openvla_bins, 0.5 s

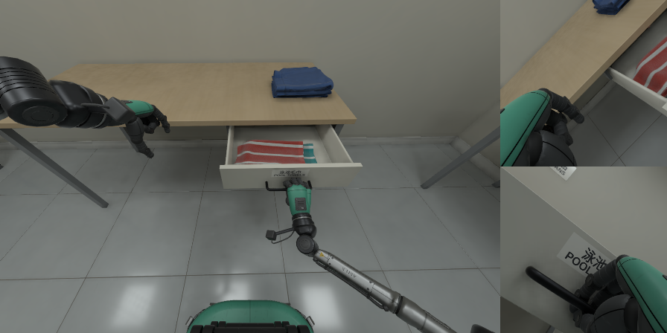R 140 71 628, -3 -28 96, -1 -96 -28, 0, tips 15 43 122, 23 49 122, 4 45 121, -12 53 120, -27 54 108. L -234 -67 424, 3 55 83, -23 82 -53, 47, tips 15 -5 125, 15 -89 126, 6 -44 74, -10 -40 66, -21 -39 59. Base. Head 0 35. Camera 1198, 0 -66 -75

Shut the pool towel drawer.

127 95 157 128 128 128 0 128 128 128 128 128 128 128 128 128 128 128 128 128 128 128 128 128 128 128 128 128 123 128 128 128 128 128 128 128 128 128 128 128 128 128 128 128 128 128 128 128 128
